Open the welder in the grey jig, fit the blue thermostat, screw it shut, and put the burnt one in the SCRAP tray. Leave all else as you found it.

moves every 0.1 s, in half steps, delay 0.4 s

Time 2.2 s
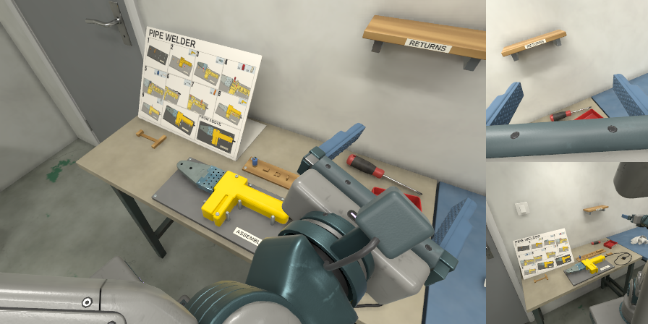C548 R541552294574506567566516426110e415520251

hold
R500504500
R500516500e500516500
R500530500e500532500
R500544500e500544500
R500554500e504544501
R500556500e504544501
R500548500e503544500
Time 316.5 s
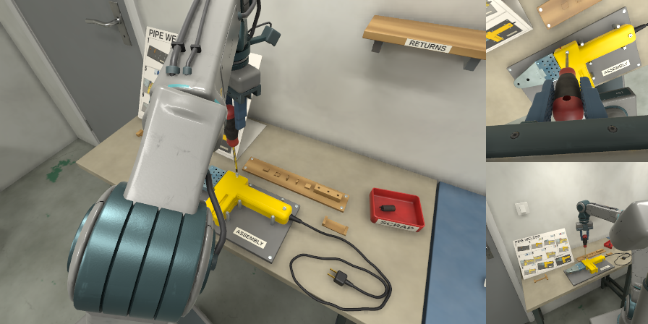C548 R493588357500600500560500420031e479553273

R501508498500526500500
R501514498500530500500
R498512499500562500500
R500506497500600500500
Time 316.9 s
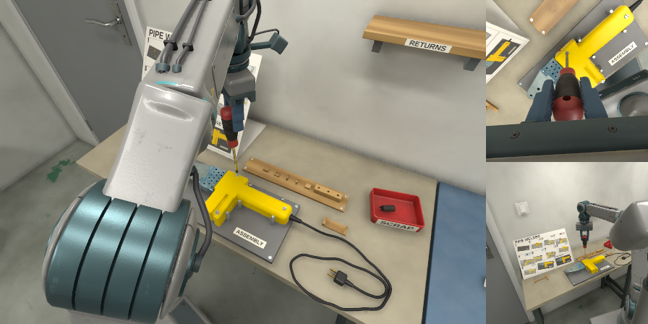C548 R493589356500600500535500406031e475552273

R500506497497620500500
R498506499499624502500
R497506497499626502500
R497506497497626500500e483496502
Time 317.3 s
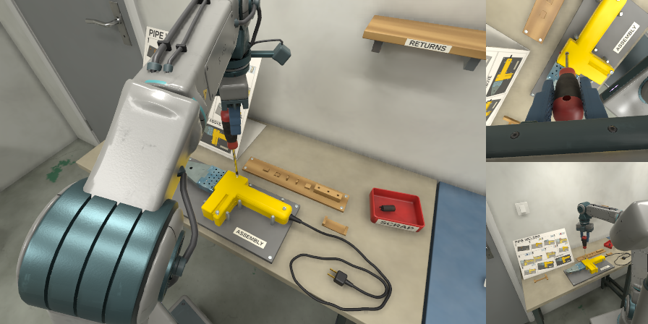C548 R493590356500600501501501400031e473550272

R496506499497626500500
R496506499499626502500
R496506499499626502500
R496506502499626502500
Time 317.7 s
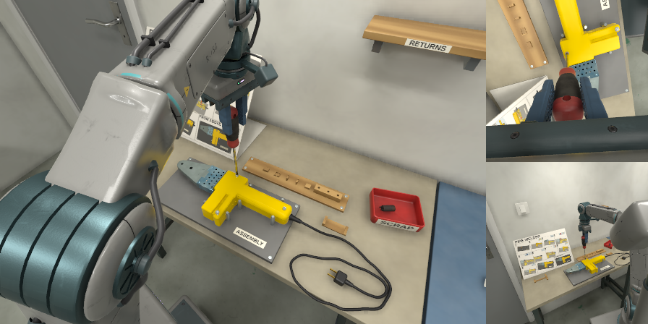C548 R493590355500600501424501435031e466549273

R496506502499626502500
R496506502499626502500
R497506503499626502500
R497506503499626502500
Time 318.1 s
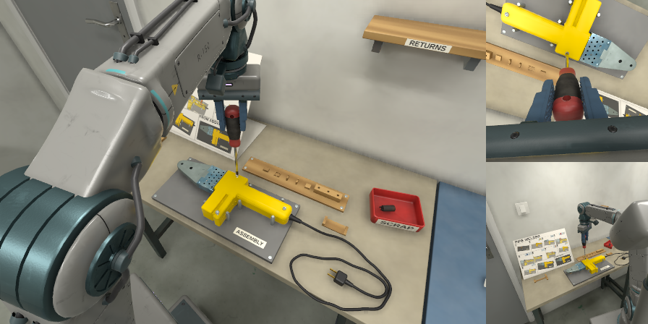C548 R492590355501600501402501518031e463548274

R499506504499626502500e502502504
R500506503499626502500
R502506504500626503500
R500506503499626502500
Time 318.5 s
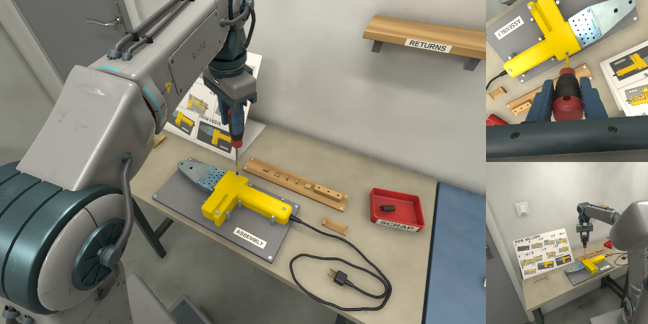C548 R492590356501600500461500592031e460548275

R500506503500626500500
R500506503499626502500
R503506503499626502500
R503506503499618502500
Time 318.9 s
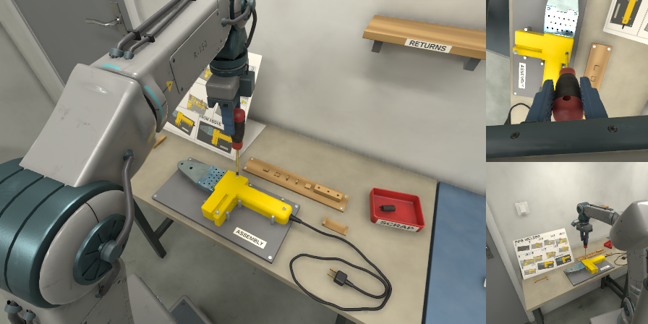C548 R492590356501600500547500588031e460548276

R502506501500578500500
R500504500500532500500
hold
hold
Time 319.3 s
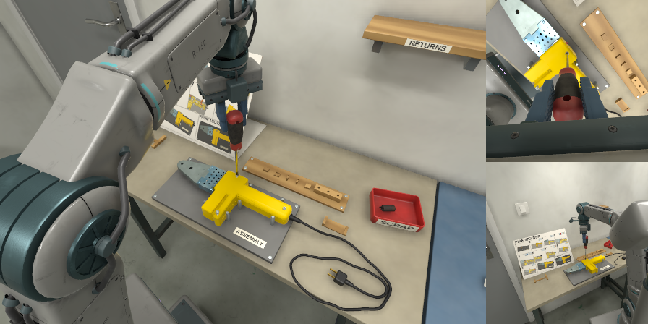C548 R492590357500600500595500531031e459548277

R500490500
R500476500499490502500
R498478499500450500500
R498490499500404500500e511500496
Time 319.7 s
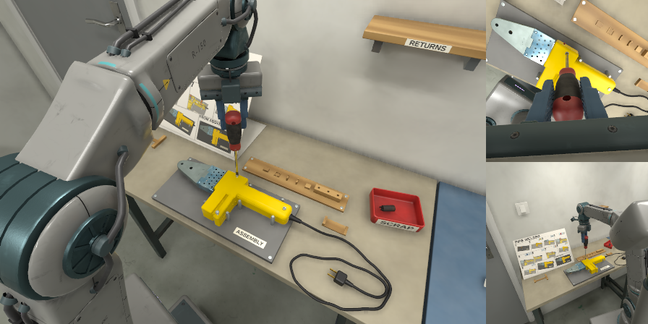C548 R493590357500600500600500507031e459548277

R497498497500378500500
R498500496499374502500
R497502497502372501500
R497500497502372501500
